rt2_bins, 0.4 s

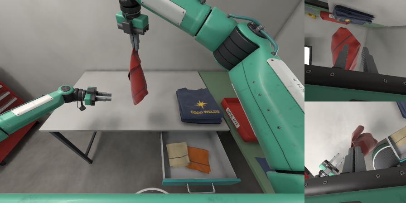R 659 76 1288, 24 0 -97, -40 -91 -10, 2. L 626 259 1013, 22 -93 -31, 97 24 -1, 29. Base. Head 0 45. Camera 137 3 1468, 70 0 -71, 0 -100 0

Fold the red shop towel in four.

0 125 128 131 141 130 75 255 131 123 126 119 126 128 188 128 128 128 128 128
